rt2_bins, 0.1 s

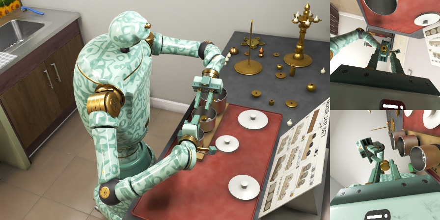R 437 -185 208, 3 99 -11, 4 -11 -99, 25. L 444 -120 227, -10 -90 -43, 99 -13 4, 32. Base. Camera 638 -1120 1061, -25 73 -63, 96 25 -9

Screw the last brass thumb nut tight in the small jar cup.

0 127 130 127 118 124 128 253 128 133 128 133 126 121 181 128 128 128
